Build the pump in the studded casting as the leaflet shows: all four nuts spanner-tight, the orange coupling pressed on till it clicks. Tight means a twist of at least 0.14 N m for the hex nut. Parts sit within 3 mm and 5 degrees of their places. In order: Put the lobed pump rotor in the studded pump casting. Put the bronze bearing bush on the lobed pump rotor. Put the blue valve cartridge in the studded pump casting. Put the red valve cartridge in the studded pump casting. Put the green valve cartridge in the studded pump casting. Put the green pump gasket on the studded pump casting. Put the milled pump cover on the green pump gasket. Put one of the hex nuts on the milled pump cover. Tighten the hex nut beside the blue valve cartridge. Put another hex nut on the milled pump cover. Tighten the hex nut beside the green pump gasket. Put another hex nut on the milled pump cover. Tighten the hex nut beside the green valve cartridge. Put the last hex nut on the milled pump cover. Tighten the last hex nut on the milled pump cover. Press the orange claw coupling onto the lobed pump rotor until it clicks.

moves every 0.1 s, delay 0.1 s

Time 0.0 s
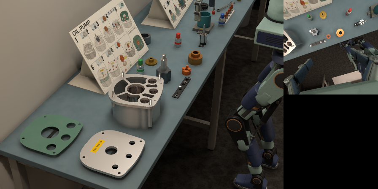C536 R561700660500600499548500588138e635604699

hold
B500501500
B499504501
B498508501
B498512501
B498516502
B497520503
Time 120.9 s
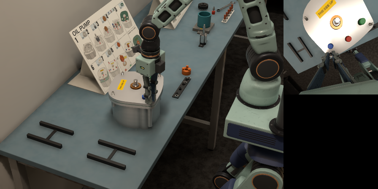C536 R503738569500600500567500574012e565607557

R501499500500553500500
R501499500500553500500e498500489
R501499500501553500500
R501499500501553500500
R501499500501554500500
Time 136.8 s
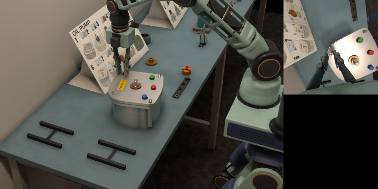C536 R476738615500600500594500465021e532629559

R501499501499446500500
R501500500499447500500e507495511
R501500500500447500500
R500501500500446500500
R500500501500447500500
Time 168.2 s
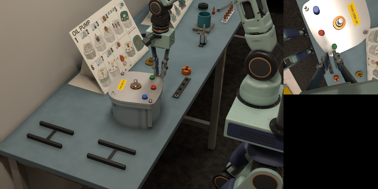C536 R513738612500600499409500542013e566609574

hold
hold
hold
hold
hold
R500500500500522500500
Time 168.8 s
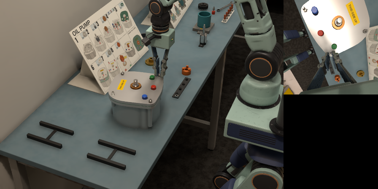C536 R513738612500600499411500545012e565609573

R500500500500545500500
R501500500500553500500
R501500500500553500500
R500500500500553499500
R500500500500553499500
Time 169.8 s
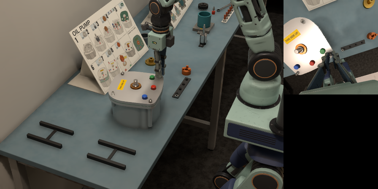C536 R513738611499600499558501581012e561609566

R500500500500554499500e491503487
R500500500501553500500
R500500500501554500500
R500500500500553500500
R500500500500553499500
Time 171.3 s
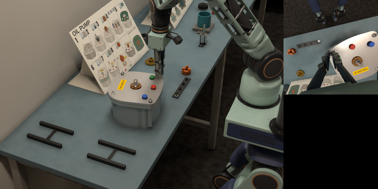C536 R513738611499600499453499412012e543620545

R501500500501531499500
hold
hold
hold
R500499500500500500510
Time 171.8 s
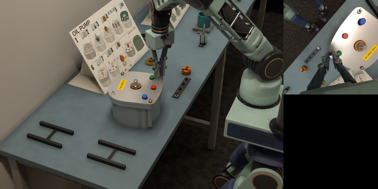C536 R513738611499600499418499443012e539624540

R500498500500500500505
R500494500
R500492500500496500500
R500494500500478500504
R500498500500458500500
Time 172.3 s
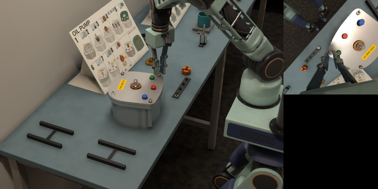C536 R513736611499600499419499442017e540623540

R500499500500448500500
R500500499500446500500
R500500499500447500500
R500500499499447500500
R500499499499447500500
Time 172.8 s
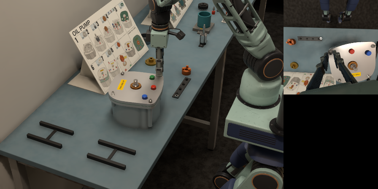C536 R513735611500600500496500400021e549616548

R500499500500447500500
R500500500500447500500
R501500499500447500500
R501500500499447500500
R501500500499448500500
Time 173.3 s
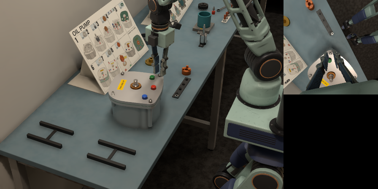C536 R513735611500600500582500443021e556611557

R500500500499447500500e507497509
R500500500500447500500
R500500500500447500500
R501500500499447500500
R501500501499447500500
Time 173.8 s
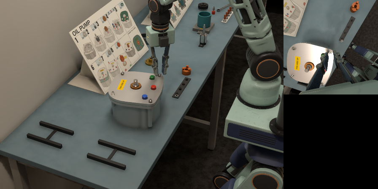C536 R513735611500600500593500538021e560610562

R500500501500446501500
R500500501500446501500
R500500500500447500500
R500500500500447500500
R500500501500447500500
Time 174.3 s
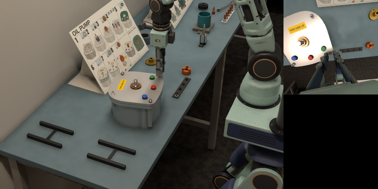C536 R514735611500600500518500598021e564608567

R500500501499446500500e502500505
R499500501499447500500
R499500500500447500500
R500500500500450500500
R500504500500467500500
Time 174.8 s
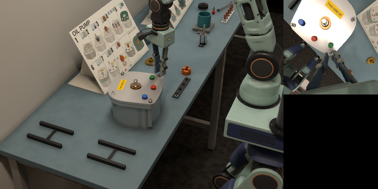C536 R513735612500600499427500569021e566608570

R499509500500485500500
R500508500500495500500
R500503500500498500486
R500500500500501500500
R500500500500503500500
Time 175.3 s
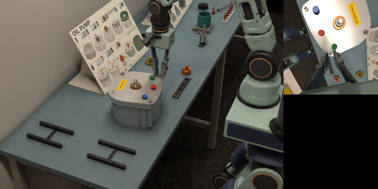C536 R513738612500600499409500542019e565609572

hold
hold
R500500500500524500500
R501500500501547500500
R501500500501556500500
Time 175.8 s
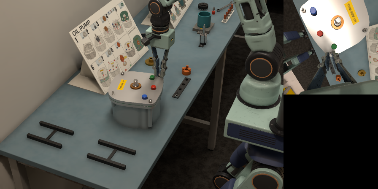C536 R513738611500600499417501555012e564609572

R501500500500555500500
R501500500500556500500
R501500500500556500500e492501489
R501500500500555499500
R501500500500556499500
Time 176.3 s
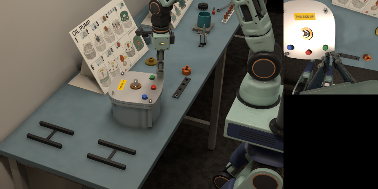C536 R513738611499600499506501600012e562609567

R501500500500556499500
R501500500501555499500
R501500500501556499500
R501500500501556500500
R500500500500556500500
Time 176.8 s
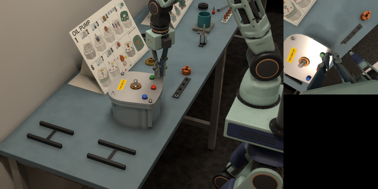C536 R513738611500600499589501545012e558610562

R500500500500556500500
R500500500500556499500
R500500500501556499500e487507484
R500500500501555499500
R500500500501555500500
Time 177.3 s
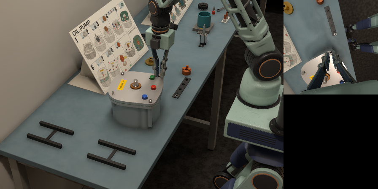C536 R513738611500600499583500445012e553613556

R500500500500556500500
R500500500500551500500
R500500500501532499500e489508487
R500500500501512499500
hold
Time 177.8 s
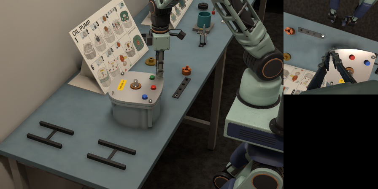C536 R513738611500600499509499400012e546617548

hold
R501499500500499500510
R501498500500499500505
R500494500500500500500
R499492500500496500504
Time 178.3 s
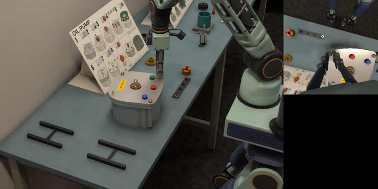C536 R513738611500600499508499400017e546617548

R500494500500477500500
R501498500500457500500
R501500500499447500500
R500500499499444500500
R500500499500444500500
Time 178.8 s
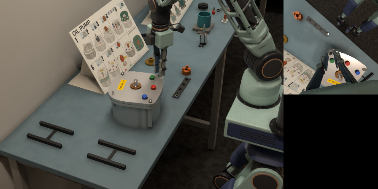C536 R513736611500600499558499418021e552613552

R501500499500444500500e511495511
R501500500499444500500
R500499500499446500500
R500499501500445501500
R501500501500444501500
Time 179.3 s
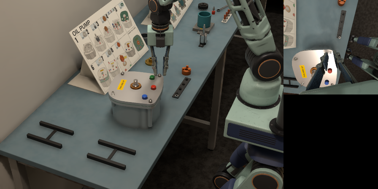C536 R513735611500600499600500508021e558610559

R501500500499445500500
R500500500499446499500
R500500501500445500500
R500500501500444500500e504499506
R500500500500445500500
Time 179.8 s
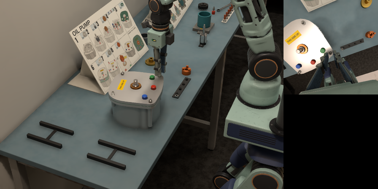C536 R513735611500600499543501590021e562609565

R499500500500445500500
R500500501499444500500
R500500501499445500500
R499500501500444501500
R499501500500448501500
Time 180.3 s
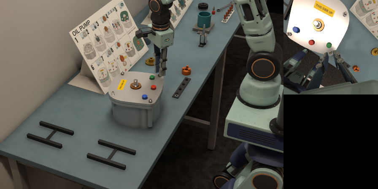C536 R514735611500600499444501583021e565609569

R500505500500465500500
R500508500500485500500
R500507500500495500500
R500503500500498500486
R500501500500501500500
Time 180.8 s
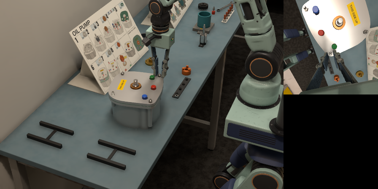C536 R513738612500600499409500542021e565609572

R500500500500503500500
hold
R500500500500501500500
hold
hold
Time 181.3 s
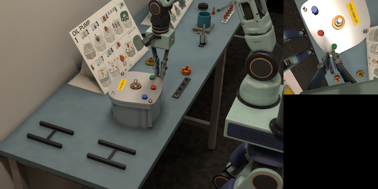C536 R513738612500600499410500544012e564609572

hold
hold
R500500500500522500500
R501500500500544500500e494500491
R501500500500551500500
R501500499500552500500
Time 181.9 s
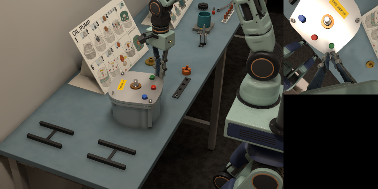C536 R513738611500600499436500577012e563609570

R500500500500552499500
R500500500500552499500
R500500500501552500500
R500500500501552500500
R500500500501552500500
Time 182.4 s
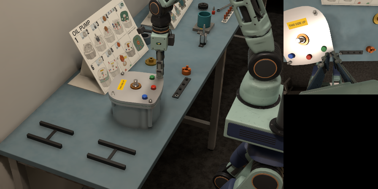C536 R513738611499600499528501596012e560610566

R500500500500552499500
R500500500500553499500
R500500500501553500500e491504487
R500500500501552500500
R500500500501551500500
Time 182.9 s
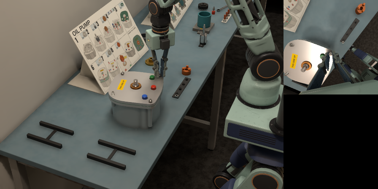C536 R513738611500600499595501530012e557611561

R500500500500552500500
R500500501500553499500
R500500501500552499500
R501500501501552499500e486508483
R501500501501552499500
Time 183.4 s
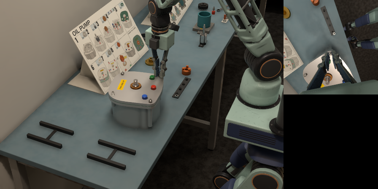C536 R513738611500600499578500438012e551614555

R501500501501552499500
R501500501501552499500
R501500501501551499500
R501500501501553499500
R501500501501549499500
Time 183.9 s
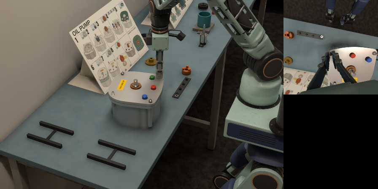C536 R512738611499600499492499400012e544619546

R501500501501530500500e489511487
R501500500500512500500
hold
hold
R500500500500501499510
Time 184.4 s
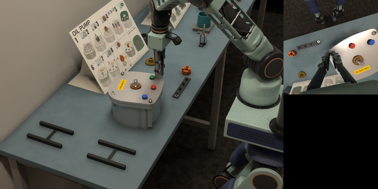C536 R512738611499600499457499409012e539623541

R500500500500501500505
hold
R500500500500500500500
R500499500
R500494500
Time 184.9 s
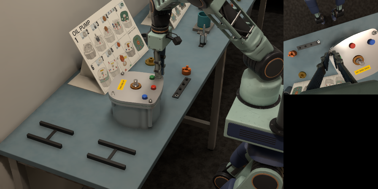C536 R513738611500600499457499410017e539623541

R500488500500499500500
R501477500500493500500
R503472501500485500505
R509482503500471500500
R514497506500459500500
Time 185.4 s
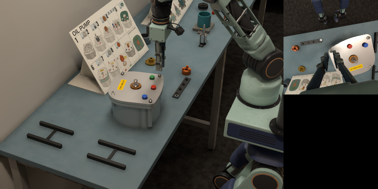C536 R514728612499600499473499404022e545619541

R516509507499453500500
R517515507500451500500
R518520507500452500500
R519524507500452500500
R518527508500453500500
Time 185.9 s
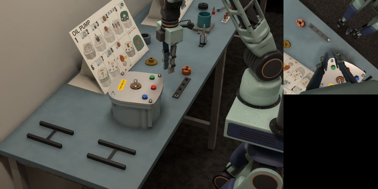C536 R523736615500600499557500418022e554612553

R516528507500453500500
R515532506500454500500
R513536505500457500500e489510526
R509539504500464500500e485513526
R505537502500474500500e485514526
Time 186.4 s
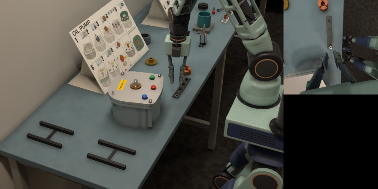C536 R531753619500600499599500487022e552614567

R502527501500486501500e489511519
R501516500e494507511
R500507499e498503504
R500502500501500500500e499501501
hold
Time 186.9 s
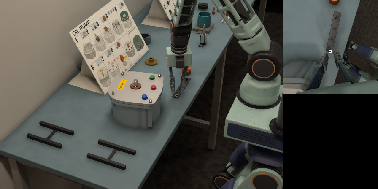C536 R532764619499600499600501505023e546620576

R500500500500500500500
hold
hold
R500504500500499500500
R499509500
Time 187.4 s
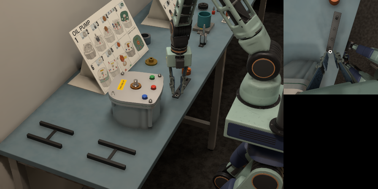C536 R532764619500600500600500505022e546620576

R499511500
R499510500
R500508501
R500506500500500501485
R500504500
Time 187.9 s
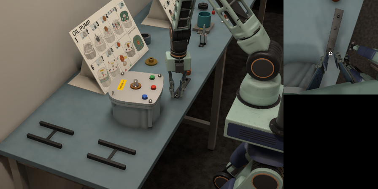C536 R531769620500600500600500506022e544622579

R500502500
hold
hold
R500495500
R500487500
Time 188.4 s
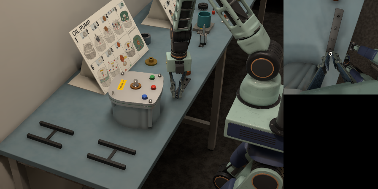C536 R531770620499600500600501506012e544623580

R500473500
R500461500500498500500
R499453498500487499500
R496449497500474499500
R489450494500463499500
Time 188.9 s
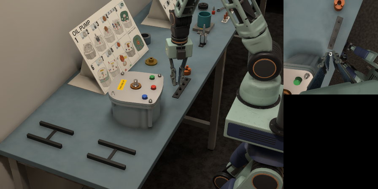C536 R531751619498600500598501519012e553614571

R482453491500455499500
R479463488500451499500
R478474488499451499500
R477482488499450500500
R476485488500449500500
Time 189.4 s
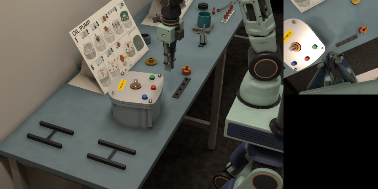C536 R521731613499600499550501587012e569606564

R475488486500449500500
R473489485500450500500
R470491483500449500500
R467492482500449500500
R466494481499449500500e486505498
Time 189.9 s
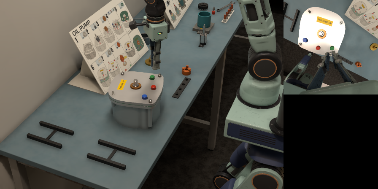C536 R507725605500600500457500590012e568606564

R466495481499450501500
R464494480500449501500
R465494480500450501500
R465495480500450501500
R467496481500450500500
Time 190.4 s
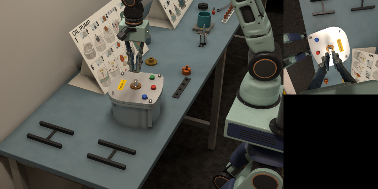C536 R488721594500600500402500517012e560610565

R469497482500450500500
R471500483499448500500
R474506485499450501500
R476512486499452501500e483511505
R481522489500458501500
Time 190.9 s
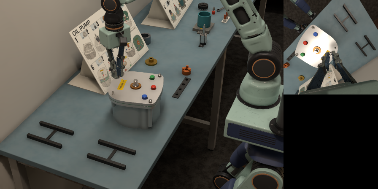C536 R472722585500600499428500430012e551615568

R487530492500468501500
R494526497500481501500
R499516499
R501507500
hold
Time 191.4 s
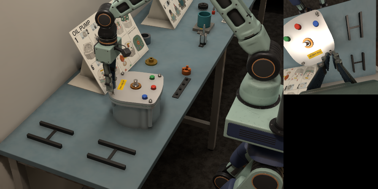C536 R468733582500600499461499408012e543621571

hold
hold
R500502500
R501504500
R501507500
R501508500
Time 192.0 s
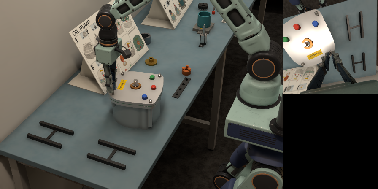C536 R468734582500600500461499408012e543621571

R500507500
R500505500500501500500
R500502501500508500500
R500502501500515500500
R500502501500518500500
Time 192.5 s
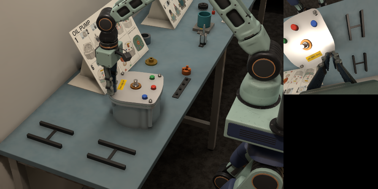C536 R468737582500600499457499410012e542622571

R500502501500518500510
R500502501500511500507
R500501500
R501499499
R502499498
